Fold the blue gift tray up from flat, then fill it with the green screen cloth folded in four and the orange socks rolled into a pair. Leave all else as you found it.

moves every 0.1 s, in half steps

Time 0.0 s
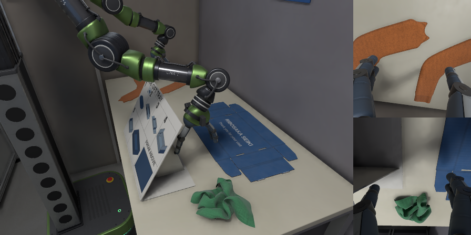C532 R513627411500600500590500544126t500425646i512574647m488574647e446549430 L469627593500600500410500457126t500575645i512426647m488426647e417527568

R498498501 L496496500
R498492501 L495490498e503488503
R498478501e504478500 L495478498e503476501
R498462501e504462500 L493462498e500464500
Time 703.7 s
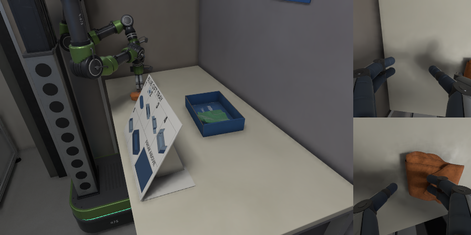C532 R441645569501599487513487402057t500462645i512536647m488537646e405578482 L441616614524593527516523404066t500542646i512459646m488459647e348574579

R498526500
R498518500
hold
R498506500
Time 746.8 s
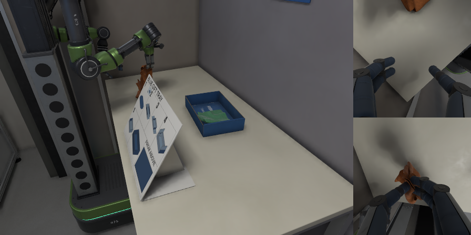C532 R457608565491597524534526409000t500489646i512505647m488506648e403578483 L399628595534593515441534426066t500542646i512459646m488459647e315553562

R482426543507502504500
R482426543
R482426543505502503500
R482426543505502503500
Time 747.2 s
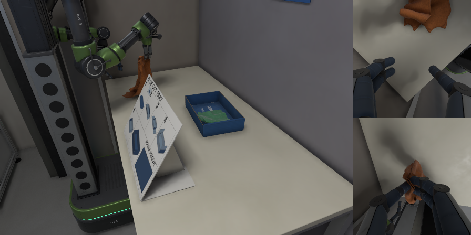C532 R454595573490595528532530410000t500489646i512505647m488506648e407578486 L399628595534593515441534426066t500542646i512459646m488459647e315553562

R482426543507502504500
R482426543508502502500
R482426543508502502500
R482426543508502502500
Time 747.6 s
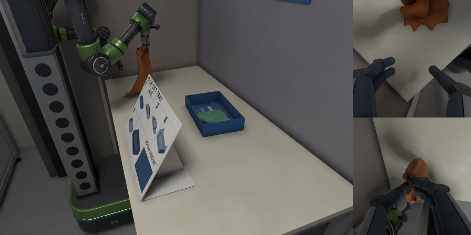C532 R452584580489594532531533411000t500489646i512505647m488505648e411577490 L399628595534593515441534426066t500542646i512459646m488459647e315553562

R482426543
R482426543505502503500
R480428545505502503500
R480430547505502503500
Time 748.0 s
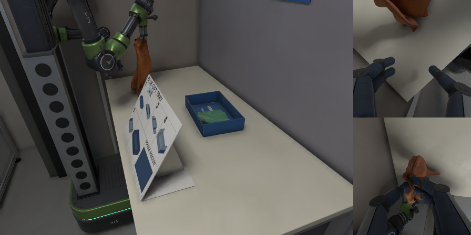C532 R449573587488593534529536412000t500489646i512505647m488505648e416577497 L399628595534593515441534426066t500542646i512459646m488459647e315553562

R481432551506502501500
R480434553506502501500
R480436555506502501500
R480438557504504501500
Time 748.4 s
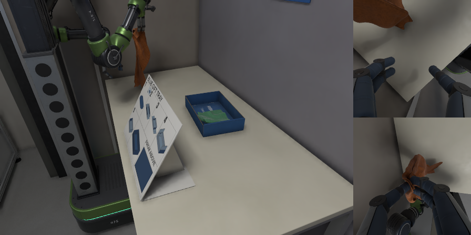C532 R446563595488592537528539412000t500489646i512505647m488505648e420575505 L399628595534593515441534426066t500542646i512459646m488459647e315553562

R479440559504504501500
R477444560504504501500
R476448562
R476456564502504500500
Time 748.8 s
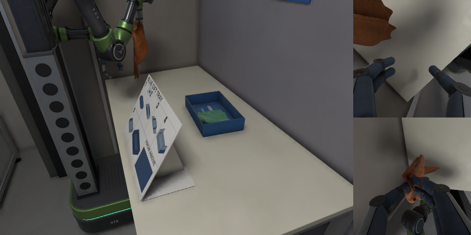C532 R443554605488592538526540412000t500489646i512505647m488505648e423572514 L399628595534593515441534426066t500542646i512459646m488459647e315553562

R475462568
R477472571500504500500
R476480575498504500500
R473486576498504500500
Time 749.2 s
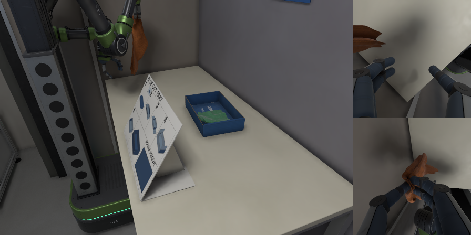C532 R440550617489592538524539411000t500489646i512505647m488505648e425568524 L399628595534593515441534426066t500542646i512459646m488459647e315553562

R474490574496504499500
R479494561
R484496544
R491496525500502500500
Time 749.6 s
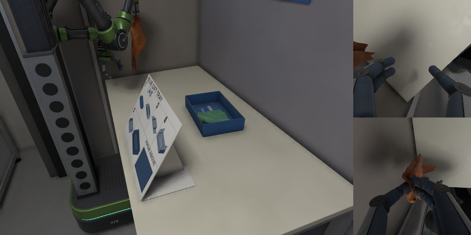C532 R436549626490593536523537410000t500489646i512505647m488505648e424564531 L399628595534593515441534426066t500542646i512459646m488459647e315553562

hold
hold
hold
hold
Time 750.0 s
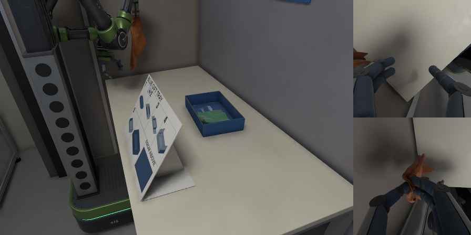C532 R436549627490593536523538410000t500489646i512505647m488505648e424563532 L399628595534593515441534426066t500542646i512459646m488459647e315553562

hold
R499500496
R499498494
hold
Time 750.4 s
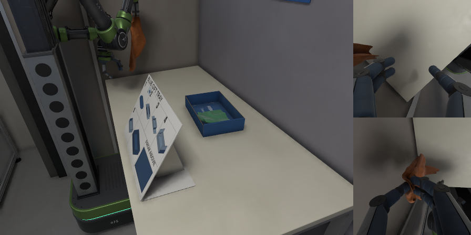C532 R436549627490593536523538410000t500489646i512505647m488505648e424563532 L399628595534593515441534426066t500542646i512459646m488459647e315553562

hold
hold
hold
hold
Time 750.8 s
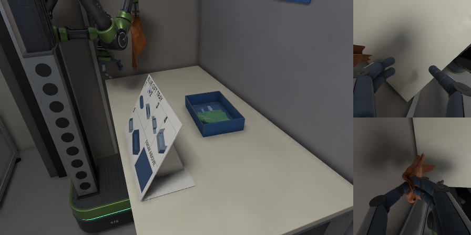C532 R436549627490593536523538410000t500489646i512505647m488505648e424563532 L399628595534593515441534426066t500542646i512459646m488459647e315553562

hold
hold
hold
hold
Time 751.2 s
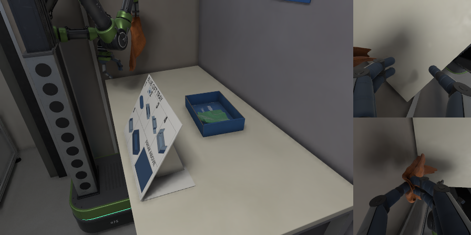C532 R436549627490593536523538410000t500489646i512505647m488505648e424563532 L399628595534593515441534426066t500542646i512459646m488459647e315553562

hold
hold
hold
hold
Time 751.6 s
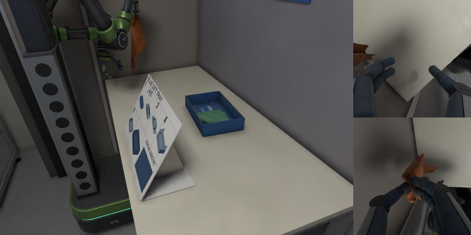C532 R436549627490593536523538410000t500489646i512505647m488505648e424563532 L399628595534593515441534426066t500542646i512459646m488459647e315553562

hold
hold
hold
hold
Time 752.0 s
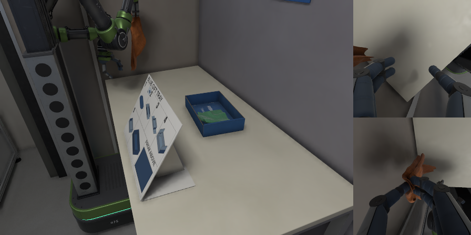C532 R436549627490593536523538410000t500489646i512505647m488505648e424563532 L399628595534593515441534426066t500542646i512459646m488459647e315553562

hold
hold
hold
hold
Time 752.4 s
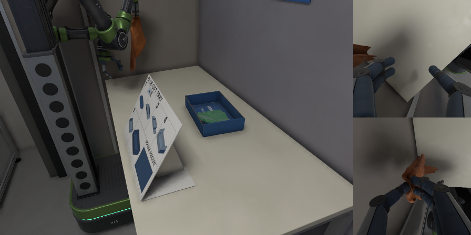C532 R436549627490593536523538410000t500489646i512505647m488505648e424563532 L399628595534593515441534426066t500542646i512459646m488459647e315553562

hold
hold
hold
hold
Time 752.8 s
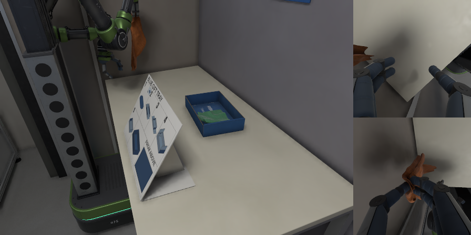C532 R436549627490593536523538410000t500489646i512505647m488505648e424563532 L399628595534593515441534426066t500542646i512459646m488459647e315553562

hold
hold
hold
hold
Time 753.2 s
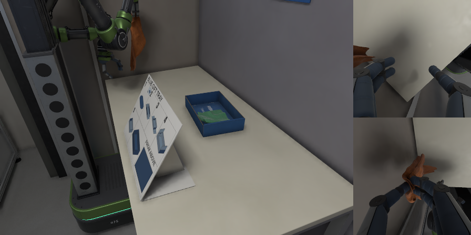C532 R436549627490593536523538410000t500489646i512505647m488505648e424563532 L399628595534593515441534426066t500542646i512459646m488459647e315553562

hold
hold
hold
hold
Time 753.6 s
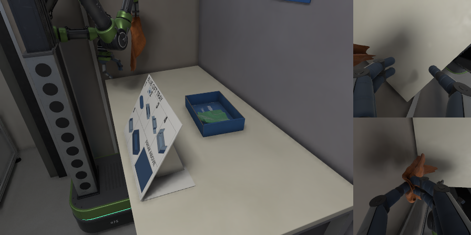C532 R436549627490593536523538410000t500489646i512505647m488505648e424563532 L399628595534593515441534426066t500542646i512459646m488459647e315553562

hold
hold
hold
hold
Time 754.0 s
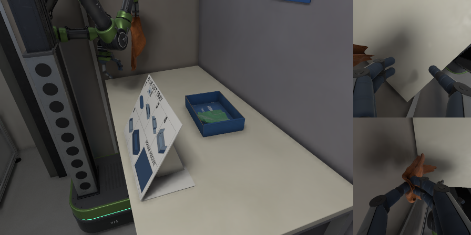C532 R436549627490593536523538410000t500489646i512505647m488505648e424563532 L399628595534593515441534426066t500542646i512459646m488459647e315553562

hold
hold
hold
hold
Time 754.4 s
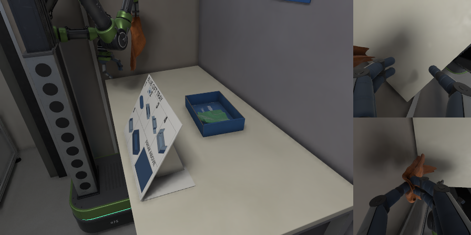C532 R436549627490593536523538410000t500489646i512505647m488505648e424563532 L399628595534593515441534426066t500542646i512459646m488459647e315553562

hold
hold
hold
hold
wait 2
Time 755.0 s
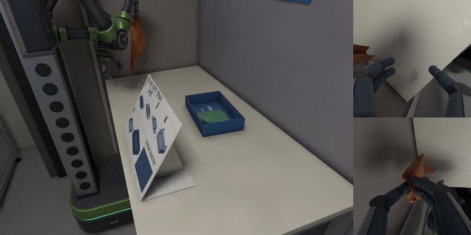C532 R436549627490593536523538410000t500489646i512505647m488505648e424563532 L399628595534593515441534426066t500542646i512459646m488459647e315553562

hold
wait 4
R498504498
R501512496
R503526495
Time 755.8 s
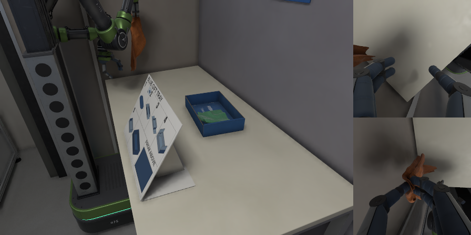C532 R436550627490593536523538410000t500489646i512505647m488505648e424564532 L399628595534593515441534426066t500542646i512459646m488459647e315553562

R506538493500502500500
R506546493
R508552491
R510552490500502498500
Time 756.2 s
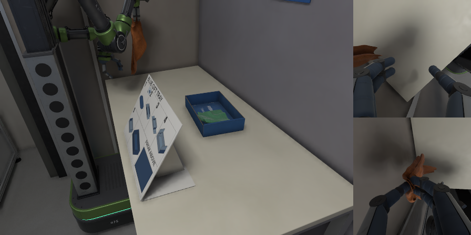C532 R437556626490593536522537410000t500489646i512505647m488505648e423566528 L399628595534593515441534426066t500542646i512459646m488459647e315553562

R515552489
R517550485500502500500
R522548482500502500500
R525544479
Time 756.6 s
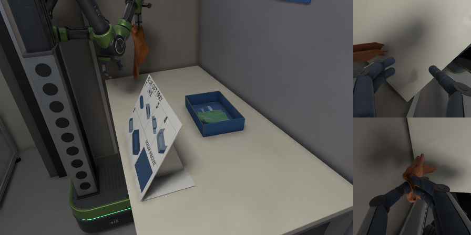C532 R440564625491593536521537410000t500489646i512505647m488505648e422568523 L399628595534593515441534426066t500542646i512459646m488459647e315553562

R527542477498502500500
R530542476
R530542476
R530544474
